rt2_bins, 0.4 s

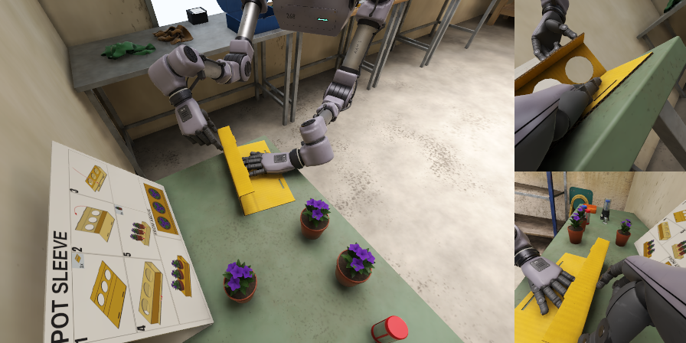R 628 -83 966, -29 30 -91, 77 64 -3, 47, tips 17 3 124, 24 88 125, 5 43 74, -11 40 66, -27 37 59. L 580 45 807, 19 -39 -90, -37 82 -44, 29, tips 56 -104 74, 30 -143 98, 5 -153 103, -20 -144 98, -45 -123 84. Base. Camera 1053 299 1445, -57 -33 -75, -45 89 -4

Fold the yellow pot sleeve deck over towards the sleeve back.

0 148 109 120 125 125 128 133 127 129 128 128 129 128 128 128 128 128 128 128 128 128 128 128 128 128 128 128 128 216 128 129 128 128 125 125 128 127 127 128 128 128 128 128 128 128 128 128
